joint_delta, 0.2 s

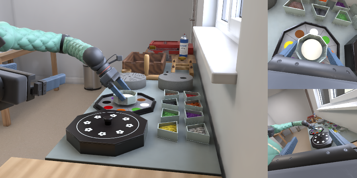R joints 25 61 -11 125 -46 51 -42, 613 -245 292, 14 99 -7, 98 -15 -12, 110. L joints 50 73 -58 133 -139 69 62, 679 351 53, 66 -1 -75, -2 -100 0, 97. Torso joints 523. Camera 914 -762 437, -17 94 -30, 98 17 0

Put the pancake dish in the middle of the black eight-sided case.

L492499497497490493501490
